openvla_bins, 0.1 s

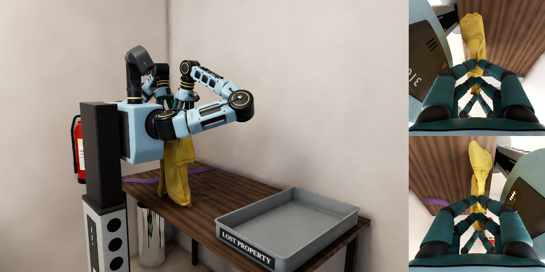R -101 -84 1250, -19 91 36, -77 9 -64, 0, tips 19 -7 132, 19 8 132, -19 6 131, -19 -5 131. L -178 -101 1338, 14 99 -4, 77 -9 63, 0, tips 18 9 131, 19 -7 132, -19 -8 131, -19 3 131. Base. Camera 562, 0 -98 -18

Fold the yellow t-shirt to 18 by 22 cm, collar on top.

134 134 134 128 128 127 0 128 129 127 128 126 126 128 126 126 128 130 126 134 134 135 128 128 127 0 128 126 127 128 130 126 128 130 127 128 126 126 128 128 128
